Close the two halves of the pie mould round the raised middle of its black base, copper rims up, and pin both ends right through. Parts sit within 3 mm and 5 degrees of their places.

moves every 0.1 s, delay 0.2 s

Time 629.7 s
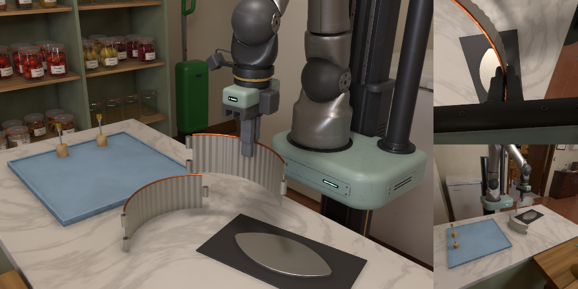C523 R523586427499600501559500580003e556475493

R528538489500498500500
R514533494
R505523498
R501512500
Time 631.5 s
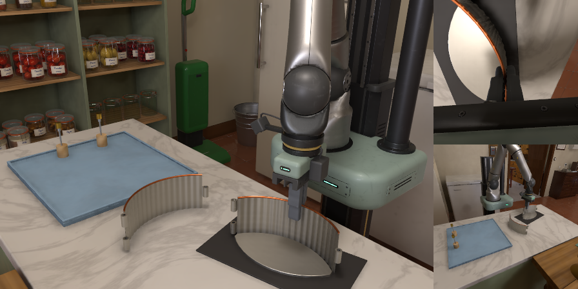C523 R537609418500600500558500581003e547481475

hold
hold
R500500500500500500528
hold
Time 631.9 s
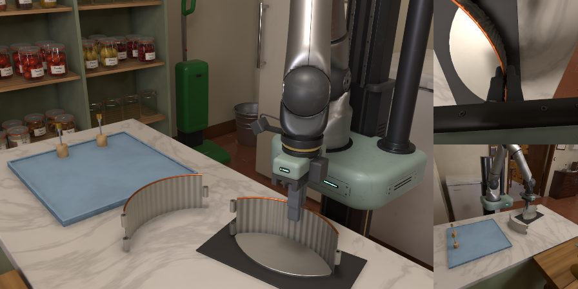C523 R537609418500600500558500582003e547481475

hold
hold
R500499500
R500491500
R500482500
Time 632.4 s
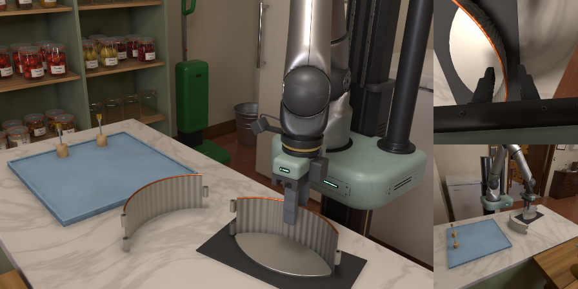C523 R537609418500600500558500582031e547481475

R499477501
R497478501500498500500
R490483503500493500500
R481489506500488500503
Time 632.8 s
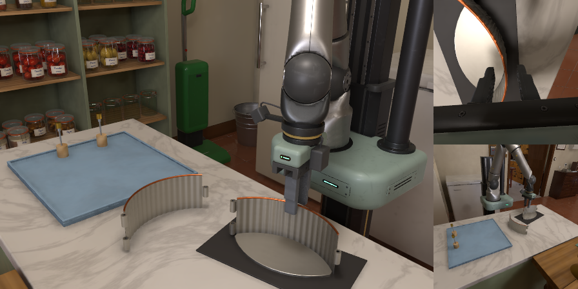C523 R537601418500600500558500582031e551478481

R470494509500482500500
R462497511500477500506
R456498513500473500500e481502506
R452499515500470500500
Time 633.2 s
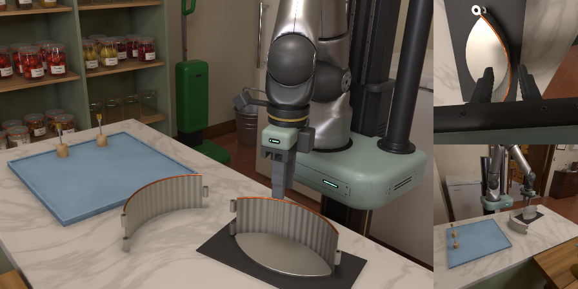C523 R527597421500600499538500592037e548478485

R450499516500469500500
R450499515500468501505
R449499515500468501500
R449499515500469501500
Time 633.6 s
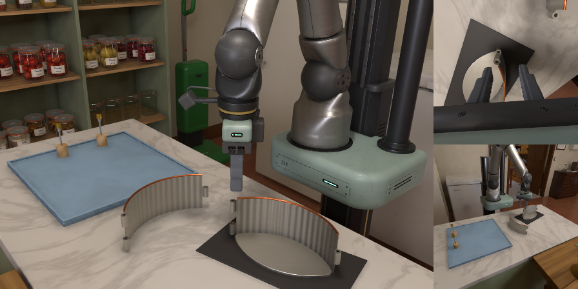C523 R505596427501600499494501600042e538480487

R452499515500470500500
R456499514500472500504
R462499512501476501500
R469499509500481501500
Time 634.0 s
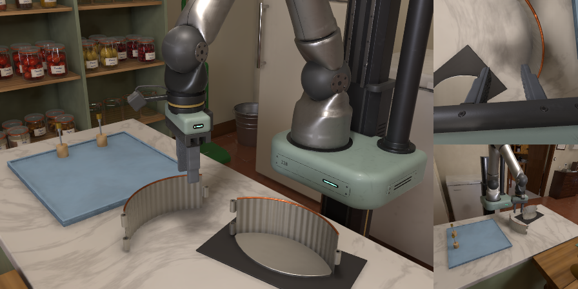C523 R484596433501600499449501586046e527483490

R479499506500486500500
R486500504500491501500
R493500502500496501500
R498500501500499500500
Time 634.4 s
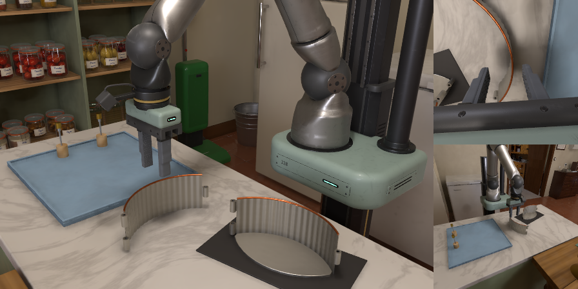C523 R471596437501600500428501570046e522486492

hold
hold
R500508500500500500496
R500518500500500500489
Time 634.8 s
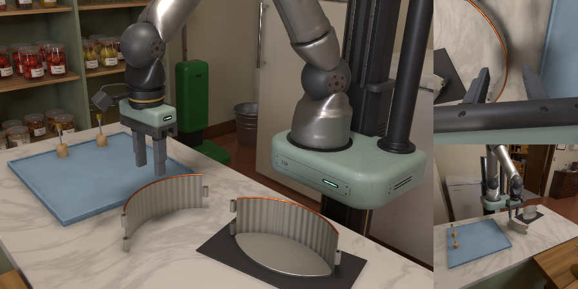C523 R470596437500600500427500568046e521486492

R500525500
R500526500500500500496
R499523500
R500519500e489508498
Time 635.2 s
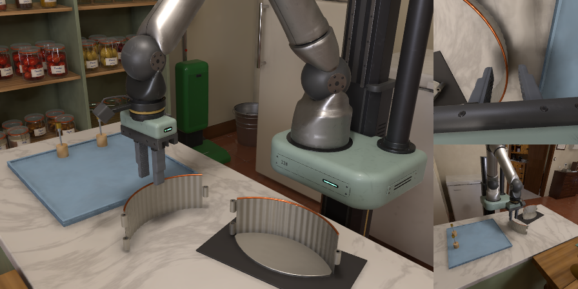C523 R470604437500600500427500568031e517489489

R500511500
hold
hold
R500500500500500500469
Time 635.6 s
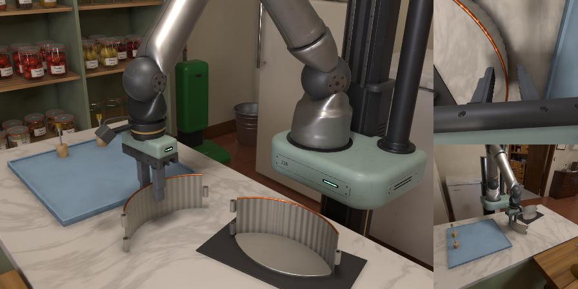C523 R470610437500600500427500568031e514492489

hold
hold
hold
R500498500
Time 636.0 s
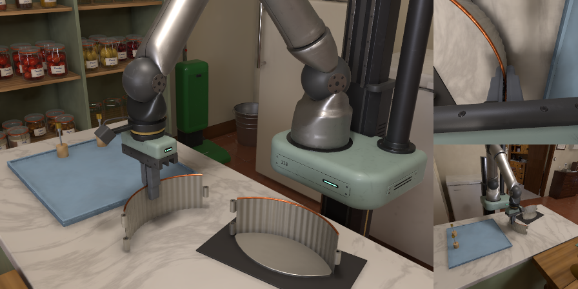C523 R470610437500600500427500568003e514492489

R500490500
R501481499500499500500
R504477495500496500500
R508479489500491500500
R514484481500483500500
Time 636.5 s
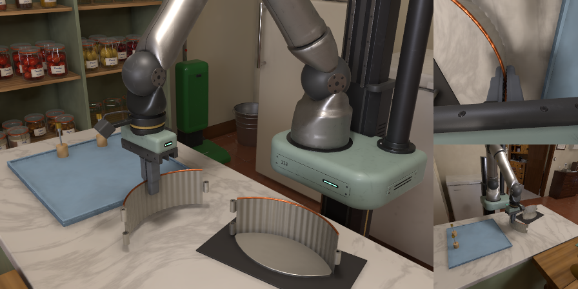C523 R470605436500600500426500567003e517489490

R520489473500476500500
R524493467500471500500
R527496464500468500500
R528499462500467500500
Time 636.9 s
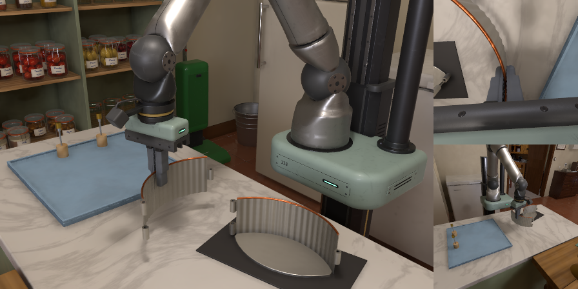C523 R478599427500600500410500543003e519488488

R528501462499467500500
R528501462499467500500
R528501462500467500500
R529501462500467500500e490514481
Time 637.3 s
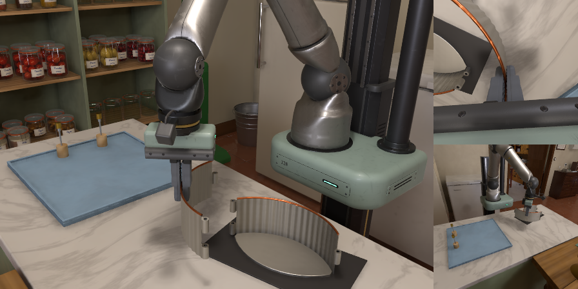C523 R490599411500600500400500493003e518491481

R529501464499467500500
R530503468499468500500
R532507472500469500500
R532511484500474500500
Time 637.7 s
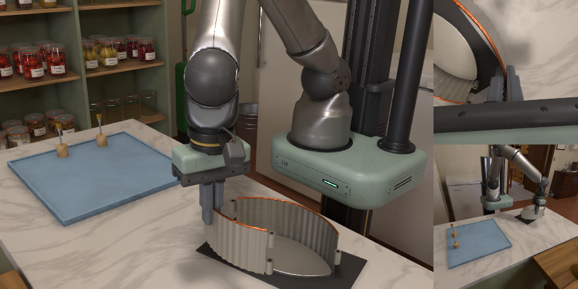C523 R503599395500600500417499445003e514497472

R530514496500480500500
R524513506500488500500
R516511510500495499500
R507505508
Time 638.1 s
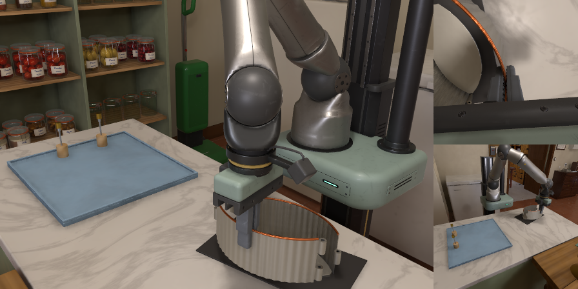C523 R518605390499600500443500418003e515499467

hold
hold
R501503503
R502507505500501500500
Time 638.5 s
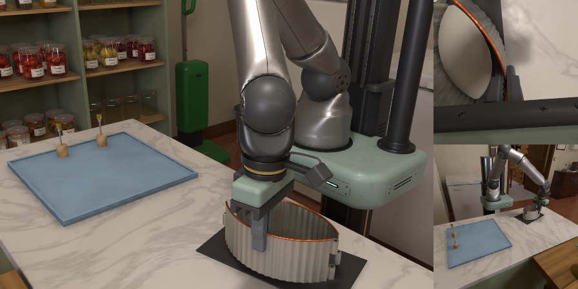C523 R520607392500600500443500418003e515499468

R502506505
R503503504
R503501504
R503501505
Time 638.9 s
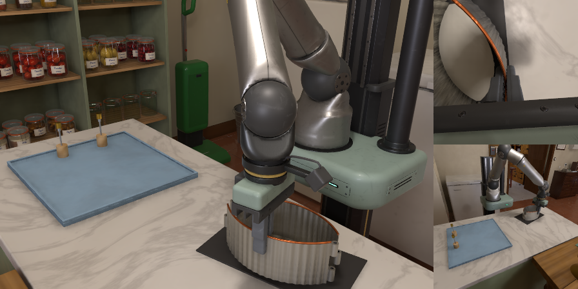C523 R520609394500600500443500418003e515499468

R504500505
R504499505
R503499504
R502500503501500500500
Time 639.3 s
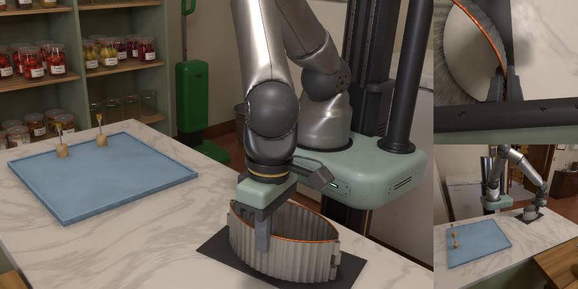C523 R522610396500600500443500418003e516497469

R502500502
hold
R501500501
hold
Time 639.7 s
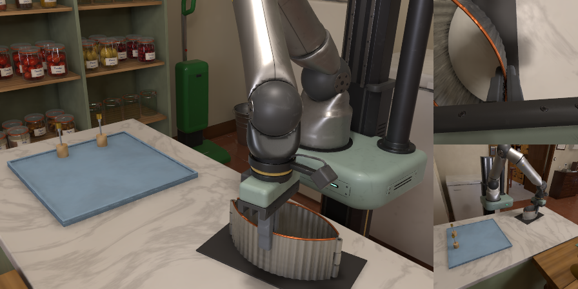C523 R523610397500600500443500418003e517497469

hold
hold
R500499501
R500499501499500500500
hold
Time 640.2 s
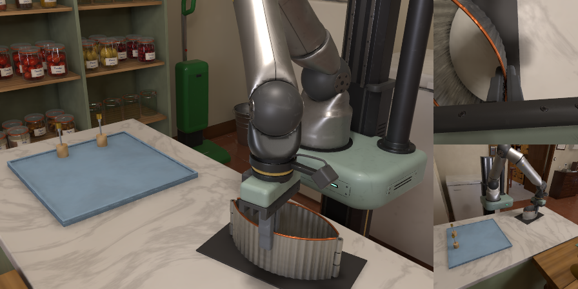C523 R523610397500600500443500418003e517497470

hold
R500500500
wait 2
R500500500500500500528
hold
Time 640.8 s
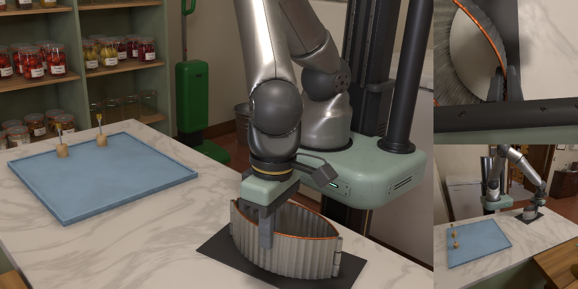C523 R523610398500600500443500418003e517497470

hold
hold
R500495500
R500485500
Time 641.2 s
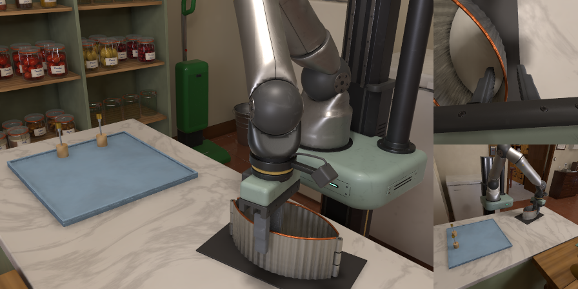C523 R523610398500600500443500418031e517497470

R499477502
R496475504
R488479511
R476486522e498492525
